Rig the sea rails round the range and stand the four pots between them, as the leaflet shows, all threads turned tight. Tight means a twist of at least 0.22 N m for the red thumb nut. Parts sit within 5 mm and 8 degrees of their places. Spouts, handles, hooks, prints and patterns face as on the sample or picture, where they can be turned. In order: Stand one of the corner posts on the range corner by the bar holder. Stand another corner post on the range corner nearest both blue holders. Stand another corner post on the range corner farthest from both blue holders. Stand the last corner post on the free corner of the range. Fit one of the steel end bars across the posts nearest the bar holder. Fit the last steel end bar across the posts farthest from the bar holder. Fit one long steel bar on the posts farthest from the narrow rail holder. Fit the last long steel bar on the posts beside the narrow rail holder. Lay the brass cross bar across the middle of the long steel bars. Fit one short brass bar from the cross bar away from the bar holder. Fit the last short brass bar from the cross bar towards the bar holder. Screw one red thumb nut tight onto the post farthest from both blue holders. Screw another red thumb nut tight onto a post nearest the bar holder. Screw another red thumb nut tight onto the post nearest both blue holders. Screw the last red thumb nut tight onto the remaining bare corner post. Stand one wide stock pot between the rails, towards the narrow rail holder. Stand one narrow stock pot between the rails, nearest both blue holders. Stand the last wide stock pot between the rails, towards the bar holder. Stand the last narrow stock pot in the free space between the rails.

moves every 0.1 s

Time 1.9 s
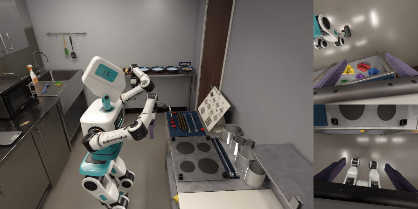C528 R497703526500600500490500400128e479646453 L456691650500600500510500600128e488637583

hold
R500497500 L500497500
R500491500e500491500 L500491500e500491500
R500483500e500482500 L500483500e500482500
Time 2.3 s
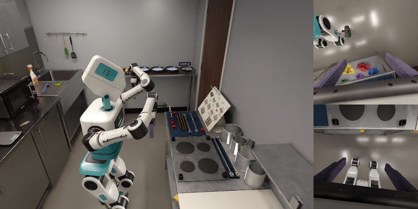C528 R497700526500600500490500400128e479644453 L456688650500600500509500600128e488635583

R500477500e500478500 L500477500e500478500
R500475500e499478501 L500475500e499478500
R500478500e499479501 L500478500e499479500
R500481500e500481500 L500481500e500481500
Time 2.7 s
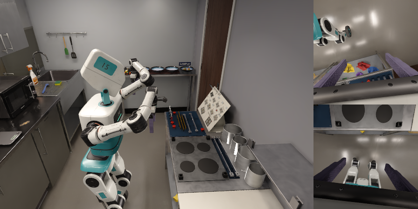C528 R497689525500600500490500400128e479634453 L456678650500600500510500600128e487625583

R500483500e501482500 L500484500e501482500
R500489500e501485499 L500489500e502485500
hold
hold
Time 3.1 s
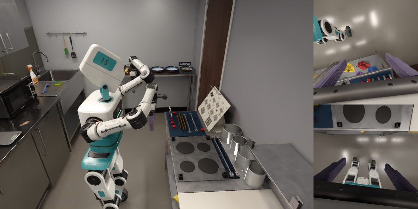C528 R497686525500600500490500400128e479628453 L456674650500600500510500600128e488619583

hold
hold
hold
L500500500 B500500498
B500500491
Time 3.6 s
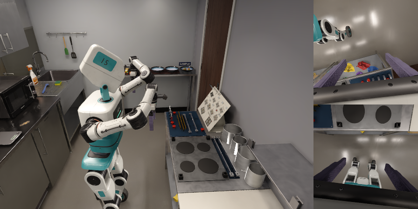C528 R497686525500600500490500400128e479628453 L457674650500600500510500600128e488620583

B500500480
B500500469
R500500499 L501499499 B500500459
B500500450
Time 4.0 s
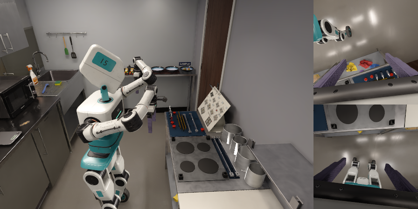C528 R496685517500600500481500402128e472628446 L467674645500600500519500598128e492620575

R500500499 B500500442
L500500499 B500500436
B500500430
B500500426
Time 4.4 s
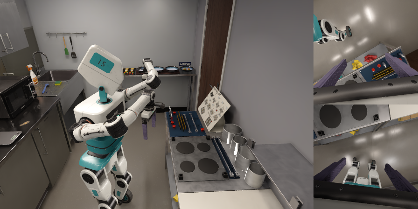C528 R492686499500600500462500407128e454628434 L489674630500600500538500593128e499620556

B500500424
B500500423
R499500500 L501500500 B500500424
B500500427
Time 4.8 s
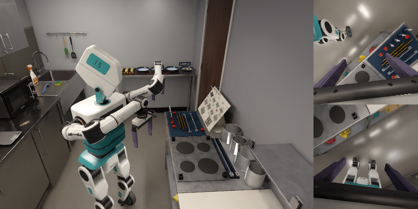C528 R482686479500600500441500419128e430628425 L510674607500600500558500581128e503620533

B500500431
B500500437
L499500501 B500500444
B500500452
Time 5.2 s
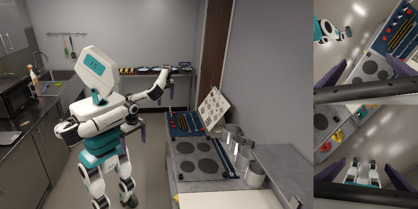C528 R470686464500600500427500432128e408628422 L523674584500600500573500568128e502620513

B500500461
B500500471
R501500501 L500500501 B500500482
B500500493
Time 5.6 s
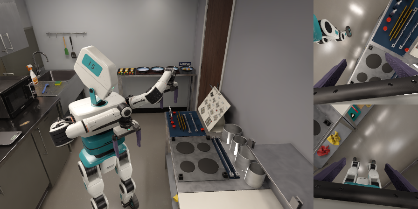C528 R463686459500600500420500439128e398628422 L527674573500600500580500561128e499620504

L500500501 B504500505
L500500501 B513500518
B523501531
R503501499 L502501499 B532501543
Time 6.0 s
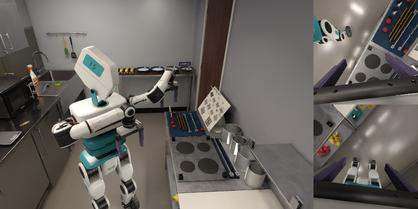C528 R470685458500600500424500436128e407628418 L528674575500600500576500565128e504620505

B539502554
B545502562
L500500501 B550503568
B552504572
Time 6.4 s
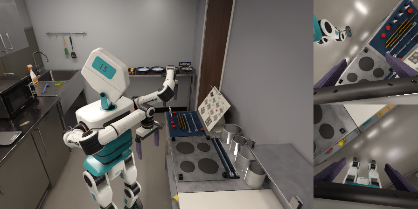C528 R496685457500600500437500422128e441628406 L530674583500600500563500578128e520619510

B552504573
B551503571
B548503566
B543503559
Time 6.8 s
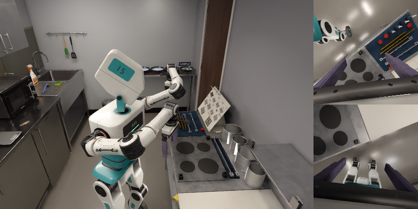C528 R526686462500600500455500410128e484628401 L532674593500600500544500590128e538619519

B536502551
B528501540
L499500500 B520500528
B511500514
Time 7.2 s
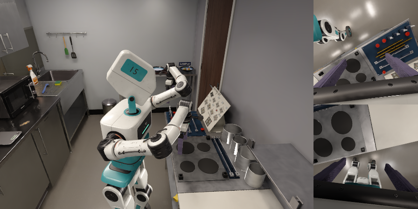C528 R542686469500600500467500405128e508628402 L532674599500600500532500595128e547619527

R499499499 L500499499
hold
hold
hold
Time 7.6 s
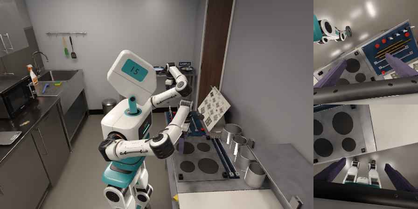C528 R543685469500600500468500405128e509628402 L531674599500600500532500595128e547620527

hold
hold
L500500500
hold
hold
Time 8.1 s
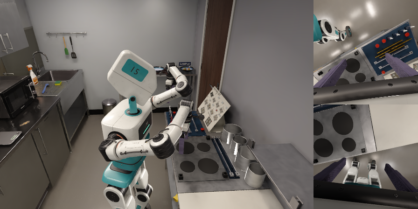C528 R543685469500600500468500405128e509628402 L532674599500600500532500595128e547620527

R496500493
R492500484
R486500471
R482500462
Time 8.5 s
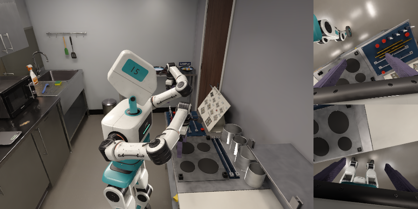C528 R538685459500600500468500405128e506629395 L532674599500600500532500595128e547620527

R479500456
R477500453e468506461
R476500453e464506463
R476500453e462508466
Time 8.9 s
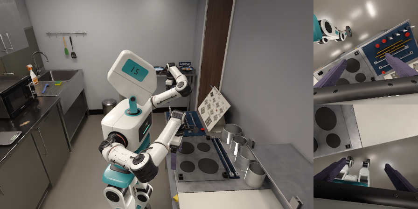C528 R528685439501600501468501405128e492632377 L532674599500600500532500595128e547620527

R477500452
R477500452
R477500453
R477500453
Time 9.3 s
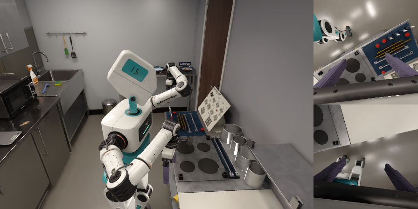C528 R518685417501600501468501405128e473639364 L532674599500600500532500595128e547620527

R477500452
R477500453e455514487
R478500456e458513491
R481499460e466512495
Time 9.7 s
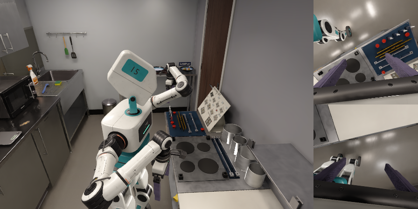C528 R509686399501600501468501405128e453646357 L532674599500600500532500595128e547620527

R486499471
R491500482
R496500491
hold
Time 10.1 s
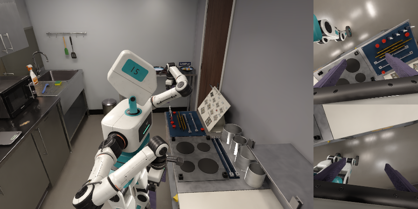C528 R505685390500600501468501405128e445649356 L532674599500600500532500595128e547620527

hold
hold
B500500503
B500500512
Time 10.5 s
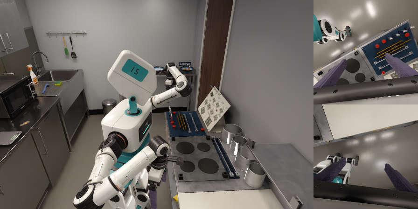C528 R506685390500600500469500405128e446649356 L531674600500600500531500595128e547620527

B500500524
R501500501 L499500501 B500500537
B500500548
R501500501 B500500557
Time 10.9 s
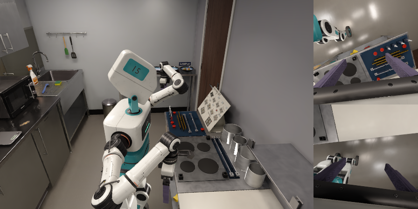C528 R519685398500600500481500402128e461649356 L517674609500600500519500598128e543619537

B500500565
B500500570
L499500501 B500500573
R500500500 B500500574
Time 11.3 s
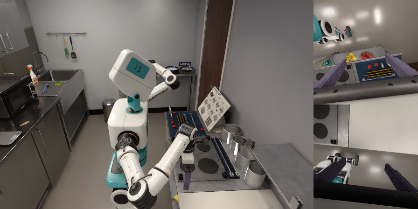C528 R538685415500600500503500400128e490649361 L490674620500600500497500600128e532619555

B500500573
B500500569
B500500562
B500500554
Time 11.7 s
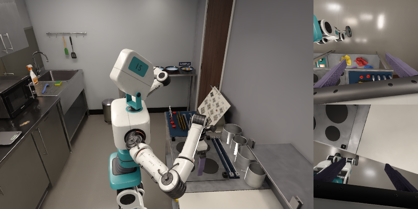C528 R553685434500600500523500403128e518649372 L464674625500600500477500597128e517619571

L501500500 B500500545
B500500534
R500500499 B500500522
L501500499
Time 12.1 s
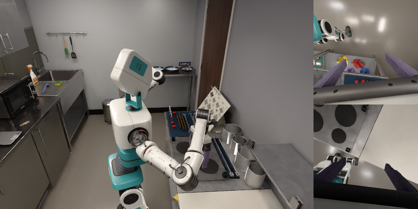C528 R558685443500600500532500405128e531649380 L452674625500600500468500595128e508619577

R499500499 B507500501
B519500499
B526500500
B522500501
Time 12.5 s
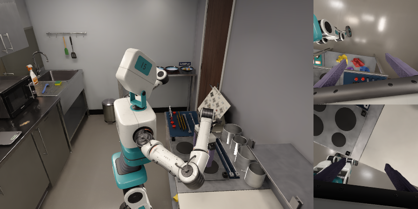C528 R566686446500600500532500405128e537649382 L460674628500600500468500595128e515619579

B510500499
B501500492
R497499498 L497499499 B498500480
L501500500 B499500468
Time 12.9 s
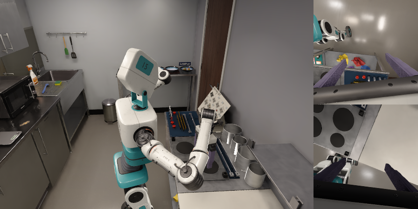C528 R564685442500600500528500404128e536649381 L466674628500600500472500596128e520620579

L503500500 B500500457
R500500499 B500500447
B500500439
L500500499 B500500432
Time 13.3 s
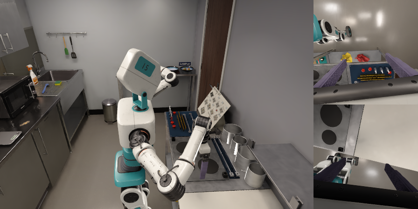C528 R553685425500600500511500401128e517649370 L489674625500600500489500599128e532620568

L501500500 B500500428
L501500500 B500500426
B500500426
R499500500 B500500427
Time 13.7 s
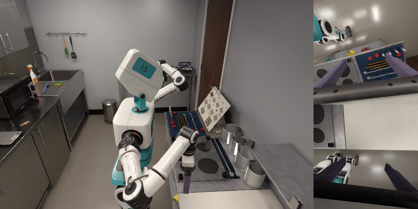C528 R534685406500600500488500401128e486649361 L518674616500600500512500599128e546620550

B500500431
R500500500 B500500438
B500500446
B500500455
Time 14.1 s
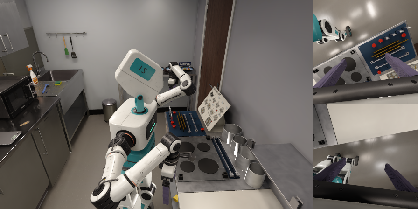C528 R516685394500600500470500405128e459649359 L539674603500600500530500595128e555620533

B500500465
L499500501 B500500476
R501500501 B500500489
hold
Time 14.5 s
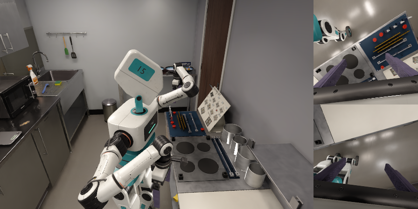C528 R509685391500600500464500407128e448649360 L545674599500600500536500593128e557620526

hold
hold
hold
L496499503501501503500
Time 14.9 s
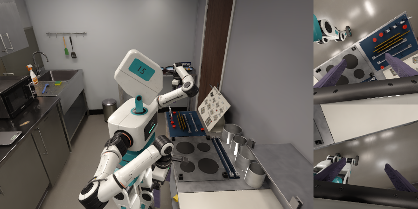C528 R510685391500600500464500407128e449649360 L544674599500600500536500593128e557620526

L492498508503502507500
L488496512505503511500
L484494514505504514500
L482492515505504516500
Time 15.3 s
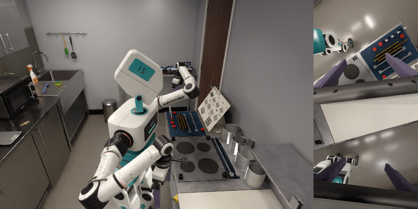C528 R510685391500600500464500407128e449649360 L538672604481598507541501591128e560623527

L481490515506504518500
L482487514506504518500
L483485513505504518500
L484483511504504518500
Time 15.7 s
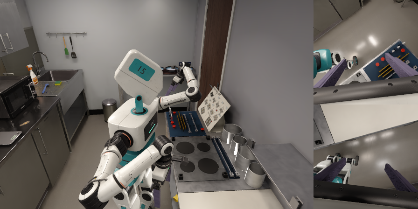C528 R510685391500600500464500407128e449649360 L531667610459590516545505589128e563630528

L486481510504503519500e506513501
L488480509504502519500
L489479507503502518500
L490477505503501519500
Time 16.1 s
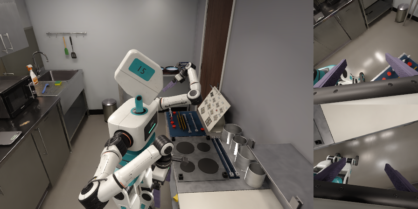C528 R510685391500600500464500407128e449649360 L525656614434571522545515588128e566636529

L492475503503500519500
L494474501503500519500
L496474500503500519500
L498473498502499519500
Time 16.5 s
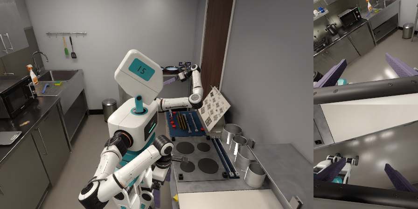C528 R510685391500600500464500407128e449649360 L523645614416548525540524589128e569644530

L500473496502497518500e504514505
L502472494502497518500e503514503
L505472491502496519500e503516503
L507473489503495519500
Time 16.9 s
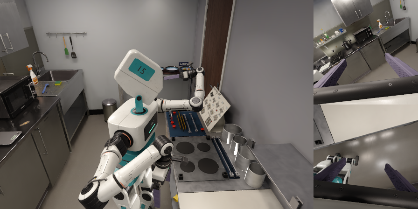C528 R510685391500600500464500407128e449649360 L524633611406525521529530591128e570651532

L509474488503495518500
L511474485502494517500
L513475483503493517500
L515477481503492517500
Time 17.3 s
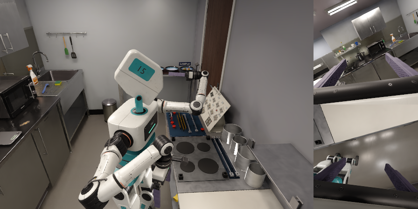C528 R510685391500600500464500407128e449649360 L530621604401494511509532594128e571659534

L518478479504491517500
L520480476504490516500
L521483475504489515500e500514506
L522485473505488514500
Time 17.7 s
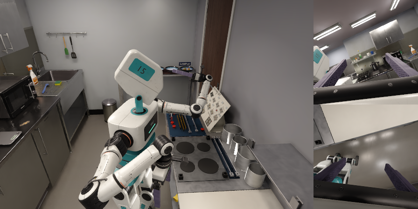C528 R510685391500600500464500407128e449649360 L539612593405470495487526596128e572666537

L524488471506488513500
L525492469507487512500
L525495468508486512500
L526498468508486510500e497525519
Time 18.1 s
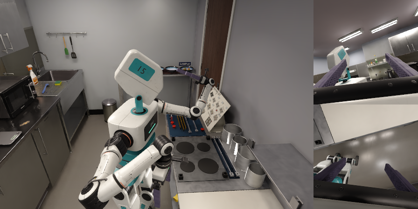C528 R510685391500600500464500407128e449649360 L550609579415455473465511593128e571674542

L526501467509485508500e495529526
L526505467510485507500e494527529
L525509468511485506500e492524529
L525512469511485504500e491520531
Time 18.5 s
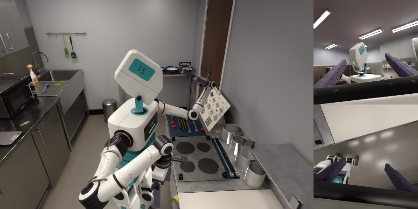C528 R510685391500600500464500407128e449649360 L562612565428454448444493583128e569685554

L523515470512485502500e490516532
L522518472513486501500e490512532
L521520475513486500500e490509532
L520522478514486499500e488506536
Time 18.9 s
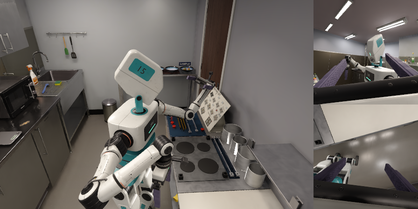C528 R510686391500600500464500407128e449649360 L571619554441464428430479568128e564691568

L519524481514487498500e486503538
L517526485514488496500e486499537
L517527488515489495500e485495535
L516528492515489495500e486491534
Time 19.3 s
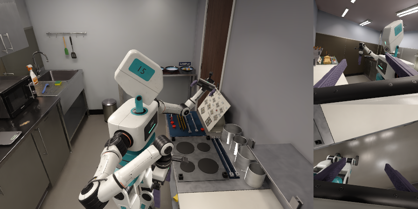C528 R510685391500600500464500407128e449649360 L580632547456487411417469546128e558691584

L515529496515489494500e485490532
L514529500515490494500e485488530
L513528504516491494500e485486527
L513528508516491493500e485484526
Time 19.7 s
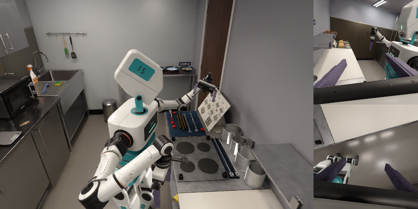C528 R510685391500600500464500407128e449649360 L586645547469513406408469526128e551685597

L512528512516492493500e483483526
L511528516516492493500e480481527
L510527520516492492500e478478527
L509526524516493492500e476475526
